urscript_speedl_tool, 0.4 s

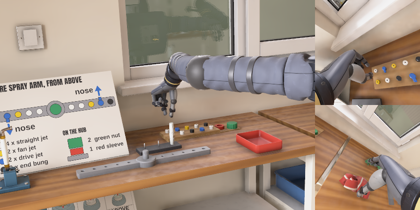R 660 263 1505, 0 100 0, -18 0 98, 96, tips 15 -12 123, 21 106 124, 4 106 125, -13 107 122, -28 104 102. L 15 422 1559, 0 100 0, 57 0 -82, 11, tips 15 -28 124, 15 -65 125, 6 -44 74, -10 -40 66, -21 -39 60. Base. Camera 1314, -1 24 97, 100 6 0

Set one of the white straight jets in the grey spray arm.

speedl(in_tool([0.000, 0.000, 0.000, 0.00, 0.00, 0.00]), a=5) # right
rq_move(0) # right
set_thumb([0.000, 0.000, 0.000]) # right
set_index([0.000, 0.000, 0.000]) # right
set_middle([0.000, 0.000, 0.000]) # right
set_ring([0.000, 0.000, 0.000]) # right
set_little([0.000, 0.000, 0.000]) # right
speedl(in_tool([-0.003, -0.017, 0.040, 0.00, 0.00, 0.00]), a=5) # left
rq_move(226) # left
set_thumb([0.000, 0.000, 0.000]) # left
set_index([0.000, 0.000, 0.000]) # left
set_middle([0.000, 0.000, 0.000]) # left
set_ring([0.000, 0.000, 0.000]) # left
set_little([0.000, 0.000, 0.000]) # left
set_base([0.000, 0.000, 0.000])
